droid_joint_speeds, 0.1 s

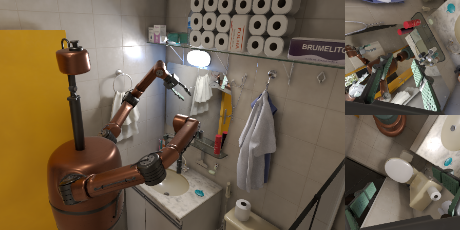R joints 109 30 -72 69 -71 102 -116, 507 63 505, 0 0 -100, 0 100 0, 138. L joints 113 95 -61 78 -99 99 -94, 533 538 776, 67 27 -70, -75 23 -63, 53. Torso joints 602. Camera 497 -1073 1258, -3 93 -37, 100 4 3

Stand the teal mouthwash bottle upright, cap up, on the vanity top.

[0.00, 0.00, 0.00, 0.00, 0.00, 0.00, 0.00, 0.00, 0.45, 0.00, 0.00, -0.05, -0.40, 0.08, 0.16, 0.62, 0.000]
